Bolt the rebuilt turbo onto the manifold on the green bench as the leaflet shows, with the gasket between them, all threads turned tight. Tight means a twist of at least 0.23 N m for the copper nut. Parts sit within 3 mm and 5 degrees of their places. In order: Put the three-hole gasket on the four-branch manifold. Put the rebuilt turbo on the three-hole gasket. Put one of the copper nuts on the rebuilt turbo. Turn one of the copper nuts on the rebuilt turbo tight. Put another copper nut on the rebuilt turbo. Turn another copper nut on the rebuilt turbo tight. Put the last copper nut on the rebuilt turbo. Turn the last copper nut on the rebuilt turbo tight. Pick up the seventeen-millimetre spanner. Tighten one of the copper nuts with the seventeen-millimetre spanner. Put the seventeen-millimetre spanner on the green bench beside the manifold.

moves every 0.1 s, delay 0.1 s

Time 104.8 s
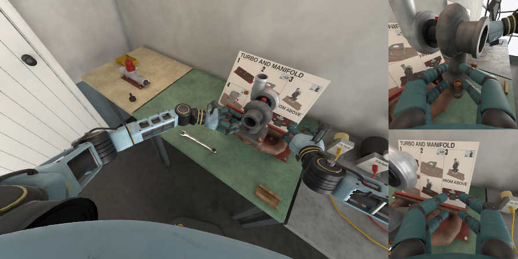C554 R595607327531538587594500466019t519482631i519517631m481517631r481483631e626562226 L542614343599514495495500400018t519518631i519483631m481483631r481525633e427592299 E511554

L486499496r500485496
L489498489r500485496
L493497487r500493498e487498498
L496497489r500502501
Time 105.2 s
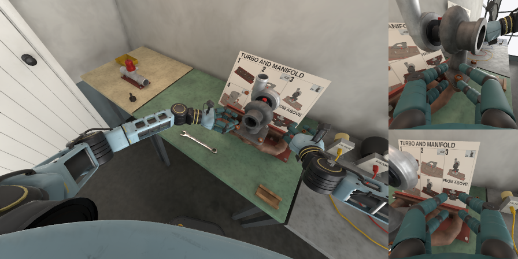C554 R595607327531538587594500466019t519483631i519517631m481517631r481483631e626562225 L538613342599514496496500400018t519518631i519483631m481483631r481512629e423592297 E511554

Lr500506502
L499499497
hold
hold
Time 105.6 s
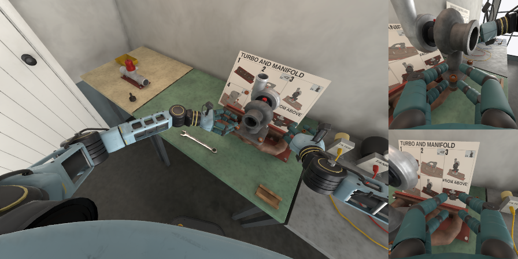C554 R595607327531538587594500466019t519482631i519517631m481517631r481483631e626562225 L538613340599514496496500400018t519518631i519483631m481483631r481516631e422591298 E511554

L501501491
L503501485
L507501489
L511501498
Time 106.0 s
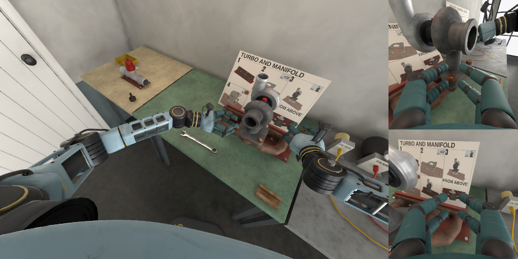C554 R595607327531538587594500466019t519482631i519517631m481517631r481483631e626562225 L538613337599514496496500400018t519518631i519483631m481483631r481517631e422592297 E511554

L514500504
L516499503
L517499497
L515499493
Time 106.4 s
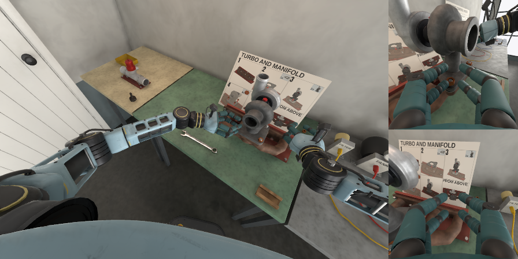C554 R595607327531538587594500466019t519482631i519517631m481517631r481483631e626562225 L543613338599514496496500400018t519518631i519483631m481482631r481517631e427592298 E511554

L509499504
L503499518
L497499519m500504499
L492499510m500501499
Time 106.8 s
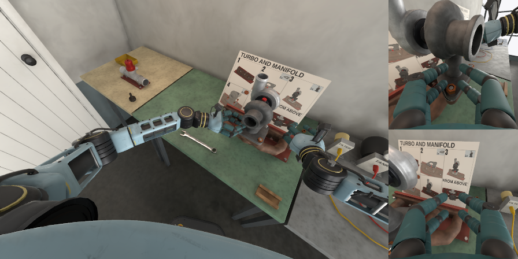C554 R595607327531538587594500466019t519482631i519517631m481517631r481483631e626562225 L545613341599514496496500400018t519518631i519483631m481482631r481518631e430592300 E511554

L489499503
L486499502r500494498
L487499505r500492498
L488500508r500490497
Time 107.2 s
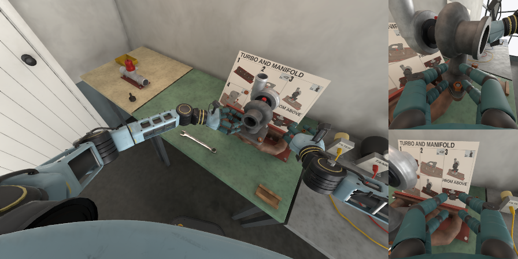C554 R595607327531538587594500466019t519482631i519517631m481517631r481483631e626562225 L543613342599514496496500400018t519518631i519483631m481483631r481524633e427592299 E511554

L487500505r500488497e494496501
L485500499r500486496
L489499484r500484495
L495500473r500487496
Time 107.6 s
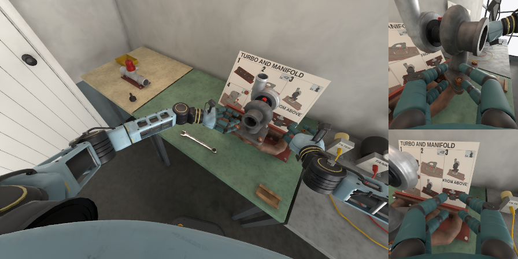C554 R595607327531538587594500466019t519482631i519517631m481517631r481483631e626562225 L539613343599514496496500400018t519518631i519483631m481483631r481518631e425592298 E511554

L503499477r500499500
L509499491r500505502
L514499501
L516499503
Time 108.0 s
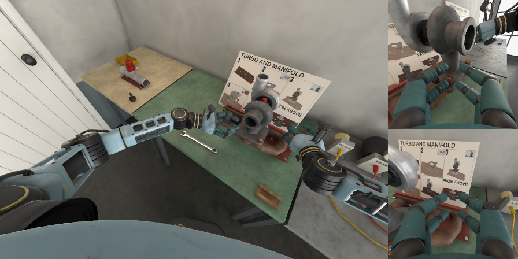C554 R595607327531538587594500466019t519483631i519517631m481517631r481483631e626562225 L540613338599514496496500400018t519518631i519483631m481483630r481514630e424593298 E511554

L516499497m500499501r500502501
L514499493m500500501
L509499504m500502501
L503499518r500501500
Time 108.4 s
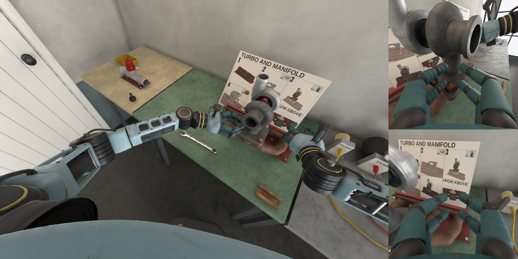C554 R595607327531538587594500466019t519482631i519517631m481517631r481483631e626562224 L545614337599514496496500400018t519518631i519483631m481479632r481517631e427593298 E511554

L497499519m500504500
L492500510m500502499
L489499503m500500499r500497499
L486500502r500493498e490497501
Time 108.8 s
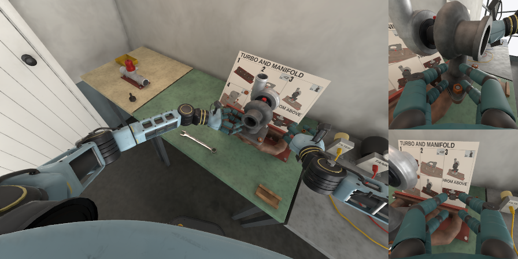C554 R595607327531538587594500466019t519483631i519517631m481517631r481483631e626562225 L545613342599514495495500400018t519518631i519483631m481483631r481523632e429593299 E511554

L487499505r500492498
L488499508r500490498
L487499505r500488497
L485500499r500486496
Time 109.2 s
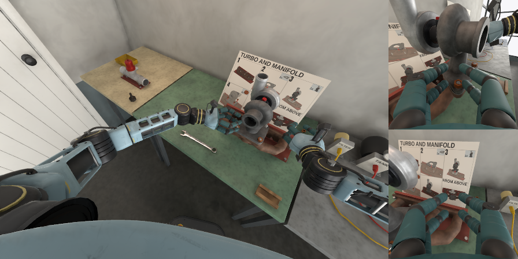C554 R595607327531538587594500466019t519482631i519517631m481517631r481483631e626562226 L541613343599514495495500400018t519518631i519483631m481483631r481526633e427592300 E511554

L489500484r500484495
L495500473r500487496
L503499477r500499500
L509498491r500505502
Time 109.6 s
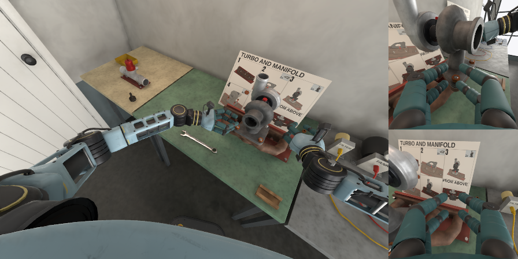C554 R595607327531538587594500466019t519483631i519517631m481517631r481483631e626562225 L539613338599514496496500400018t519518631i519483631m481483631r481511629e422592297 E511554

L514499501r500506502
L516499503
L516499497
L514499493m500501501
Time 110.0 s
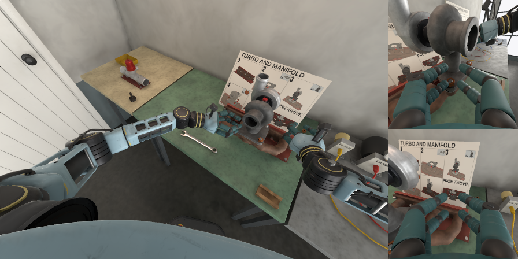C554 R595607327531538587594500466019t519482631i519517631m481517631r481483631e626562225 L543613338599514496496500400018t519518631i519483631m481481631r481516631e426592298 E511554

L509499504
L503499518m500504500
L497499519m500505499
L492500510m500502499
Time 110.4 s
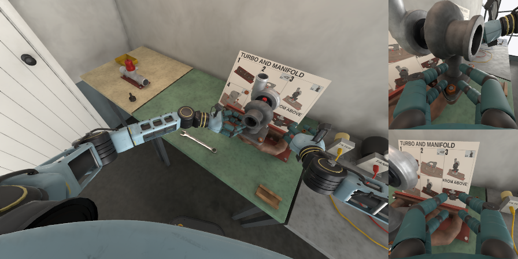C554 R595607327531538587594500466019t519483631i519517631m481517631r481483631e626562225 L545613341599514496496500400018t519518631i519483631m481482632r481518631e430593299 E511554

L489500503m500500499e493496501
L486500502m500499500
L487499506r500492498
L488499508r500491498
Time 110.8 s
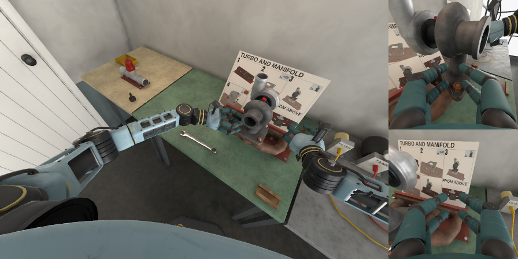C554 R595607327531538587594500466019t519482631i519517631m481517631r481483631e626562225 L543613342599514496496500400018t519518631i519483631m481483631r481523633e427592299 E511554

L487499505r500489497
L485499498r500486496
L489500484r500484496
L494500474r500487496
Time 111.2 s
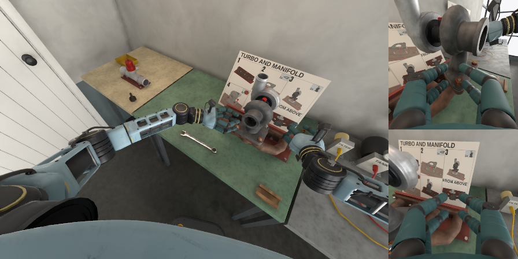C554 R595607327531538587594500466019t519482631i519517631m481517631r481483631e626562225 L539613343599514496496500400018t519518631i519483631m481483631r481518631e424592298 E511554

L503499478r500499500
L509498491r500505501
L514499501r500506502
L516500502
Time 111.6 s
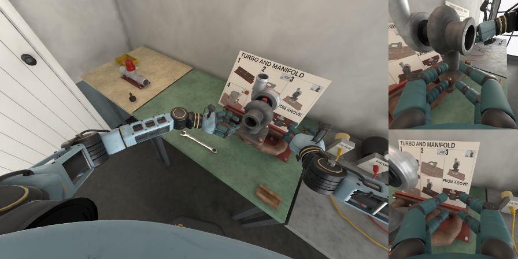C554 R595607327531538587594500466019t519482631i519517631m481517631r481483631e626562225 L540613338599514496496500400018t519518631i519483631m481483631r481514630e424592298 E511554

L517500496
L515499493
L509499504r500501500
L502498519m500504499
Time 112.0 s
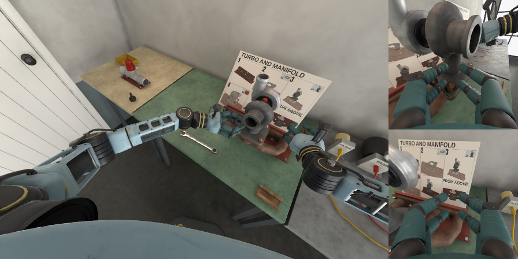C554 R595607327531538587594500466019t519482631i519517631m481517631r481483631e626562224 L545613337599514496496500400018t519518631i519483631m481479632r481516631e427593298 E511554

L496499520m500504499
L492500510m500502500
L489500503m500501500
L486500502m500499500r500494499e490497500
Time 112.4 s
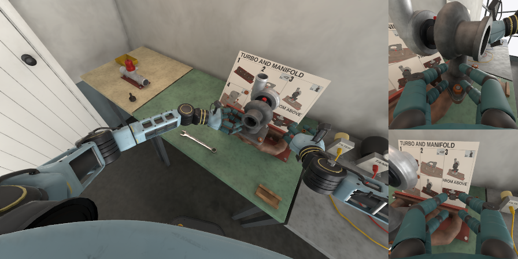C554 R595607327531538587594500466019t519482631i519517631m481517631r481483631e626562225 L545613342599514495495500400018t519518631i519483631m481483631r481523632e429593299 E511554

L487500505m500499500r500492498
L488499508r500490497
L486500506r500487497
L485500500r500485496
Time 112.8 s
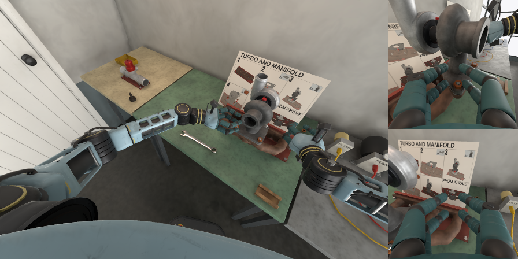C554 R595607327531538587594500466019t519482631i519517631m481517631r481483631e626562226 L541613344599514496496500400018t519518631i519483631m481483631r481526633e427592300 E511554

L488499492r500484496
L491498487r500487496
L495497487r500499500
L497497491r500505501
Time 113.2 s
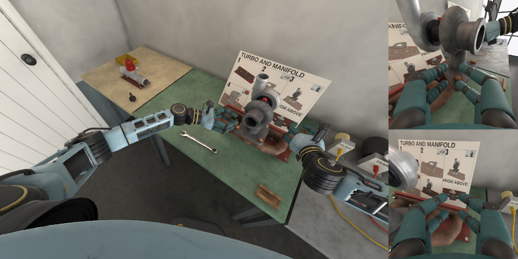C554 R595607327531538587594500466019t519482631i519517631m481517631r481483631e626562225 L538613341599514496496500400018t519518631i519483631m481483631r481511629e422592297 E511554

Lr500506502
hold
hold
R499497501502502505500t500496500i500504500m500504500r500496500 L496497499
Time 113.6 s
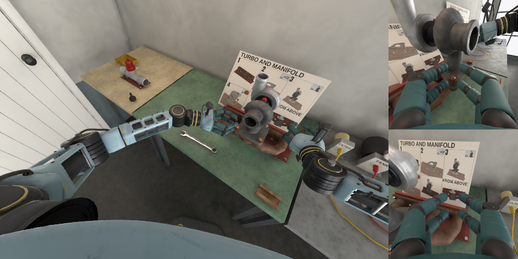C554 R595607327531538587594500466019t519482631i519517631m481517631r481483631e626562225 L538613340599514496496500400018t519518631i519483631m481483631r481516631e422592297 E511554

R500495503506504513500 L492493499r500501500
R500490508511508526500i500504500r500496500 L484485498
R502487512516512537500 L478478496
R502483515519514546500 L476478488
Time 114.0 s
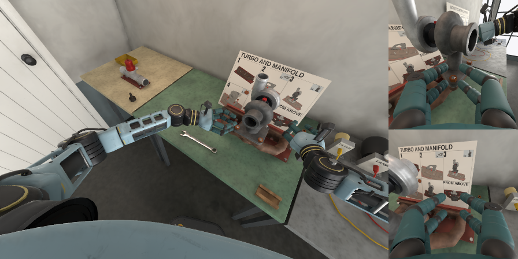C554 R595605329530537588590519462026t519479631i519521631m481521631r481479631e626561225 L535610340599514496496500400018t519518631i519483631m481483631r481517631e418590297 E511554

R503482516520516552500 L478482477
R504481516520516555500 L481489459e467491486
R505481515520516556500 L484494445e466492482
R506481515520516557500 L486498441e469493480
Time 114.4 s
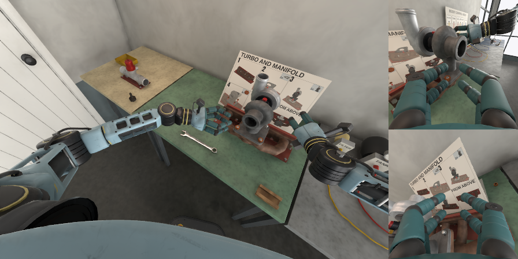C554 R596600334525533591556572459027t519479631i519522631m481521631r481478631e626561225 L528605332599515497496500400018t519518631i519483631m481483631r481517631e407586293 E511554

R507482515519516557500 L489499447
R508483514519516557500 L492499464
R509485514518516557500 L496500479
R509486513518516558500
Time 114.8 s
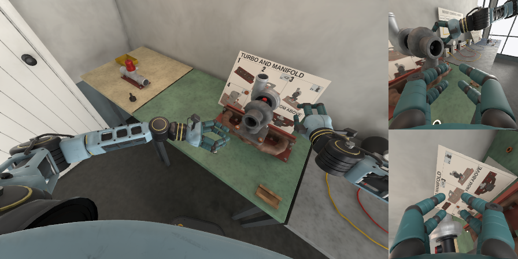C554 R599594340522528593493596473027t519479631i519522631m481521631r481478631e626561225 L525605316599514497497500400018t519518631i519483631m481483631r481517631e401585288 E511554

R510487513517515558500
R511488512517515558500
R512489512517515558500
R513492511517515558500
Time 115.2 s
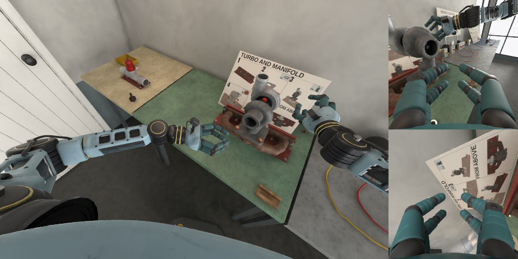C554 R602590344521524595432573496027t519479631i519522631m481521631r481478631e626563226 L525605315599514496496500400018t519518631i519483631m481483631r481517631e400585288 E511554

R514494511516514559500
R515496510516514559500e498507504
R515498509516514559500
R516500508516515558500
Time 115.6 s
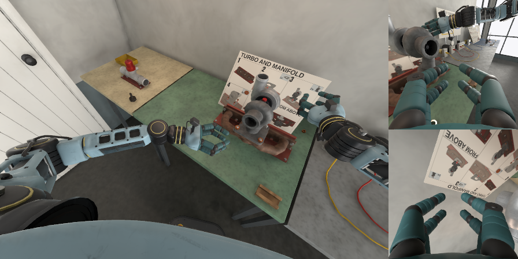C554 R607588348521522595403515519027t519479631i519522631m481521631r481478631e625565226 L525605315599514496496500400018t519518631i519483631m481483631r481517631e400585288 E511554

R517502508516515558500
R518505507517515558500
R519507507517515558500
R519510505517515556500
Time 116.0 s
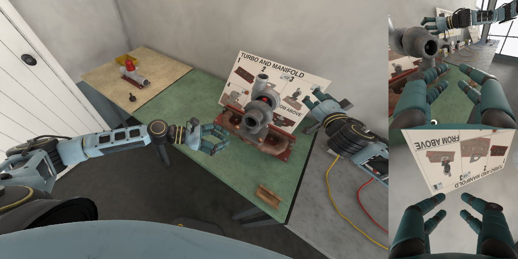C554 R613589351524519595420449531027t519479631i519522631m481521631r481478631e624571227 L525605315599514496496500400018t519518631i519483631m481483631r481517631e400585288 E511554

R518511504516514552500
R514510502513512542500
R510507501509508530500
R506504500505505518500
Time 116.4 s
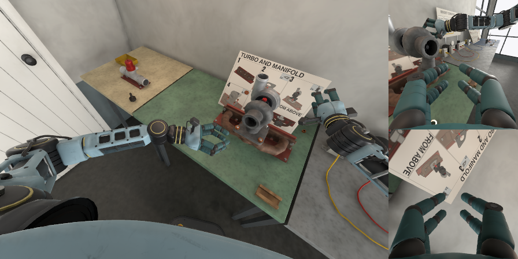C554 R619593353528518594465411528027t519479631i519522631m481521631r481478631e621579226 L525605315599514496496500400018t519518631i519483631m481483631r481517631e400585288 E511554

hold
R500500499
hold
hold
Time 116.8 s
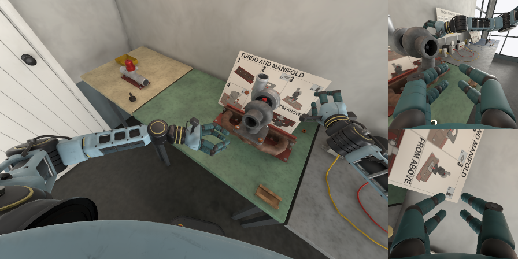C554 R620593353528519594476406526027t519479631i519522631m481521631r481478631e620580226 L525605315599514496496500400018t519518631i519483631m481483631r481517631e400585288 E511554

R501501499502502506500
R504504499505504514500e496508500
R510510500509508528500
R515516500513511540500
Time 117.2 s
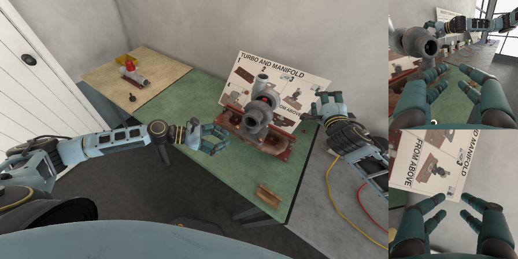C554 R621595353530518594490403522027t519479631i519522631m481521631r481478631e619582226 L525605315599514496496500400018t519518631i519483631m481483631r481517631e400585288 E511554

R519522499517514550500
R522526497519517555500
R523530494520518557500
R523533492521519557500e457544502
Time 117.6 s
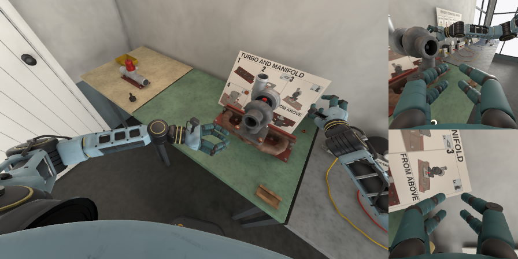C554 R628602353534519592548412501027t519479631i519522631m481521631r481478631e609595226 L525605315599514496496500400018t519518631i519483631m481483631r481517631e400585288 E511554

R523536490522520557500
R522538488522521557500
R522542486523521556500
R521545487522521553500
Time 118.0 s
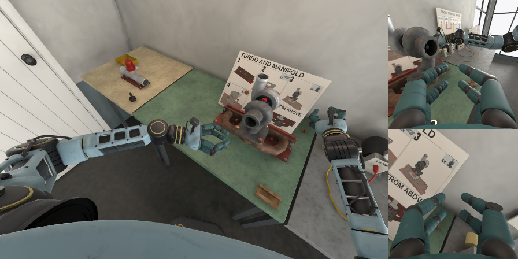C554 R637615350541522589587462469027t519479631i519522631m481521631r481478631e595608227 L525605315599514496496500400018t519518631i519483631m481483631r481517631e400585288 E511554

R518551496517516539500
R513555508510510523500
R509551515
R505542516
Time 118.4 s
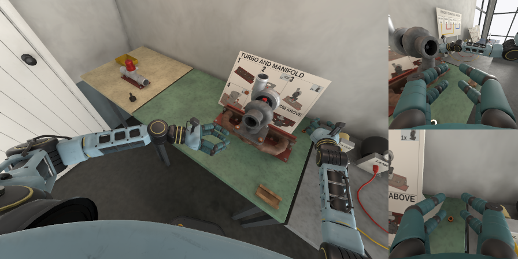C554 R642632350545524586589499454027t519479631i519522631m481521631r481478631e585612234 L525605315599514496496500400018t519518631i519483631m481483631r481517631e400585288 E511554

R503529512
R501518508
hold
hold
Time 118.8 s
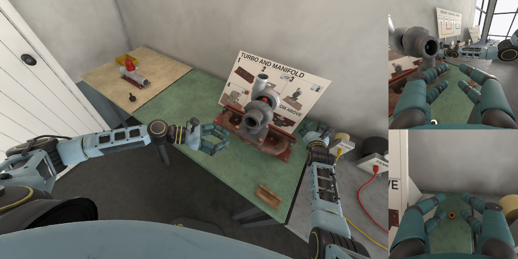C554 R643640354546524586588500453027t519479631i519522631m481521631r481478631e583611240 L525605315599514496496500400018t519518631i519483631m481483631r481517631e400585288 E511554

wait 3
R500499499
R501499499
R502499499
hold
